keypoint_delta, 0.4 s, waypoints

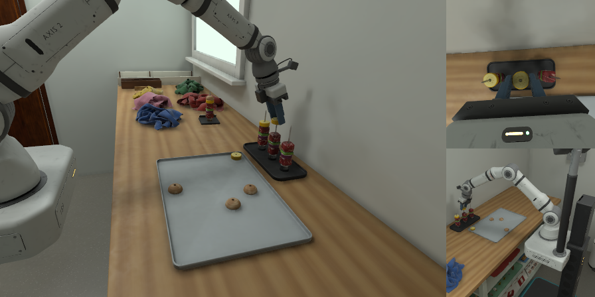R 186 258 807, 36 93 12, 35 -2 -94, 37. Base. Camera 412, 2 42 91, 100 -4 0

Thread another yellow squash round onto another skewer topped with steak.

R501534500501500495498500504
